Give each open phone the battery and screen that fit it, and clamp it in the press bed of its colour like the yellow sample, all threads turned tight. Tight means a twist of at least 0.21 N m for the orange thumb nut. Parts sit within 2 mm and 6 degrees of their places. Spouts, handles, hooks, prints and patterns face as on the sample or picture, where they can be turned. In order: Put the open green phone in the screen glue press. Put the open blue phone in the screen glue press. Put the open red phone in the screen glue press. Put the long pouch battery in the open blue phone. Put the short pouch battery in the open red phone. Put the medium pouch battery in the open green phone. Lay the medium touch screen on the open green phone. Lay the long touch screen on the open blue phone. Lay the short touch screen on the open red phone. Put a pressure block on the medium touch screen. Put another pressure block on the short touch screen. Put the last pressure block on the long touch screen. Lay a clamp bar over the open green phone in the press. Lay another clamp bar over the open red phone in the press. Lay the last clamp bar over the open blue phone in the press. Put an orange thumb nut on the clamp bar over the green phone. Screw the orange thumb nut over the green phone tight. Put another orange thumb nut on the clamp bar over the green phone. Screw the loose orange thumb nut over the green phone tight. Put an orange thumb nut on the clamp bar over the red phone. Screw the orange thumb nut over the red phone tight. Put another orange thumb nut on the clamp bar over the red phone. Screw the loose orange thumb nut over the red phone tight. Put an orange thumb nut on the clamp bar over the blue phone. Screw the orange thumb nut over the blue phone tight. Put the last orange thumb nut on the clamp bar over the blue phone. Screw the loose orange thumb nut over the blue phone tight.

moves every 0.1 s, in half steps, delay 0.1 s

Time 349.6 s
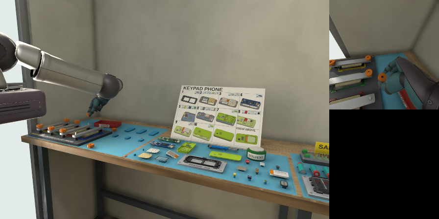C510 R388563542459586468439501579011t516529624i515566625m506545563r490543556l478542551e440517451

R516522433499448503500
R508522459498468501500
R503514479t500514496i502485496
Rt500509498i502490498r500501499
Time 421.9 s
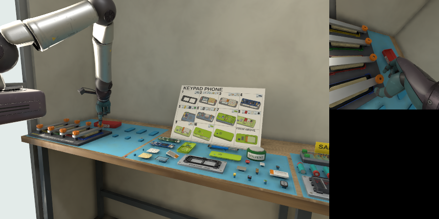C510 R410568521500600500464500593031t518512625i515573625m506543574r490540566l479539560e441450441

R499522498
hold
hold
hold
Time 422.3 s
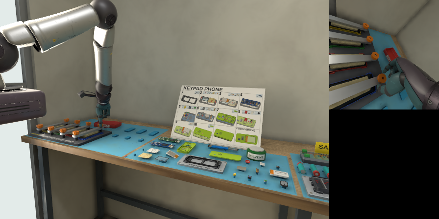C510 R410572521500600500464500593023t515520625i515573625m506543574r490540566l479539560e441453442

hold
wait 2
Rt500506500i500496500
R500498500500502500500
Rt500506500i500495500
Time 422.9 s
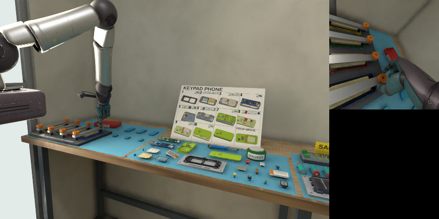C510 R410572521500600500464500593019t515523625i515572625m506543574r490540566l479539560e441453442

R500498500500504500500t500505500i500495500
R499498498500504500500t500501500i500495500
R499498498500506500500i500495500
R499498498500508500500t500509498i500494499
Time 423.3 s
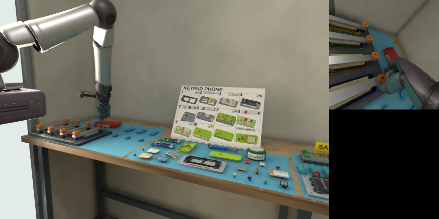C510 R410572521500600500466500594014t515526625i515567626m506543574r490540566l479539560e440452443

R499500498500516500500t502521494i502484495m500500498r500500497l500500498
R499500498500526500500t503531489i504474490m500500497
R499498498500534500500t504531488i505472488m500500497r500500497l501500497
R499498498500540500500t504532488m500500497r500500497
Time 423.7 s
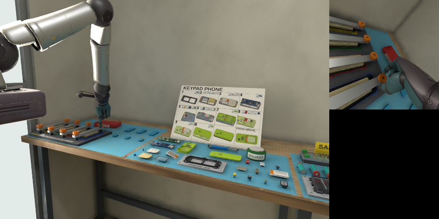C510 R410572521499600500474500597011t514528624i515566625m506544571r490540563l478540558e437450445

R502498499500544500500m500500497r500500497l501501498
R499498498500546500500t505531488m500500497r500500497l501500498
R502498499501546497500m500500497r500500497l500500498
R502498499501546497500
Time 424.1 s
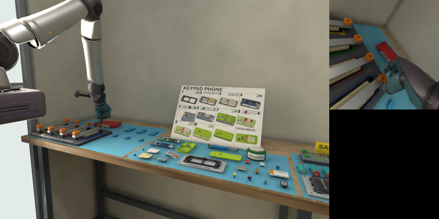C510 R410572521499600500496500600010t511529624i516565625m506544568r490540560l479540555e426444451

R502498499501546497500t509531488i504473489m500500497r500501497l500500498
R502498499500546500500
R501498497500546500500
R501498497500548500500t511531488m500501498r499501499l500501499
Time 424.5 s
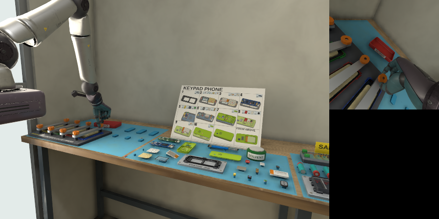C510 R410572521499600500520500598010t511529624i517565625m506544565r490541557l479540553e411440458

R501498497499548498500e400494530
R501498497499548498500
R501498497499546498500r500502499l500501499
R501498497500544500500
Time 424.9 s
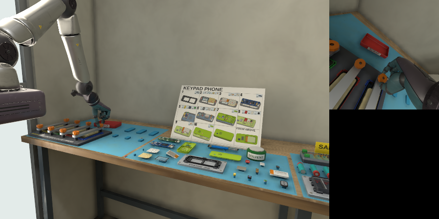C510 R410572521500600500544500590010t511529624i517565625m506545563r490542557l478541552e397439462

R501498497500536500500t512531488
R501498497500528500500
R501498497500522500500
R501498497500518500500t514531487
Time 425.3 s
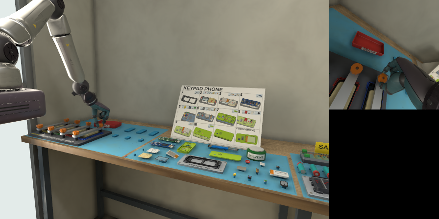C510 R410572521499600500560500580010t511529624i517565625m506545563r490543556l478542551e383439465

R501498497500516500500
R501498497500518500500
R502500495499526498500e385532508
R502500495499534498500
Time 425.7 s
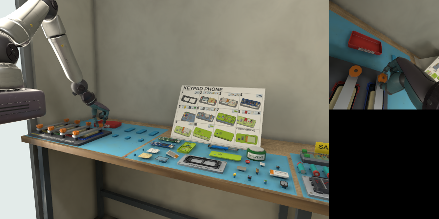C510 R410572521499600500567501575010t512529624i518565625m506545563r490543556l478542551e376440466

R500502496500532500500t514531487
R500502496500526500500
R501500497502518499500
R500498500502514499500
